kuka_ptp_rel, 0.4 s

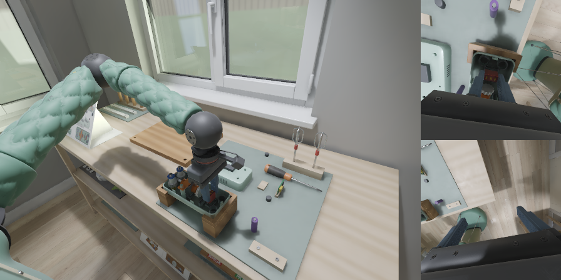R joints -3 118 22 115 -57 93 -148, 564 -478 317, 0 0 -100, 0 -100 0, 110. L joints 111 28 -100 124 106 -79 9, 548 -35 106, 0 -1 -100, -100 -9 1, 29. Torso joints 452. Base. Camera 263 -335 553, 60 59 -54, 67 -74 -7

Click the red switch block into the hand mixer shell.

R: PTP_REL {A1 -0.05, A2 0.04, A3 0.02, A4 -0.02, A5 0.01, A6 -0.02, A7 -0.01}
L: PTP_REL {A1 -0.06, A2 -0.62, A3 -0.56, A4 0.16, A5 -1.12, A6 -0.15, A7 0.75}
L: GRIP(0.3)
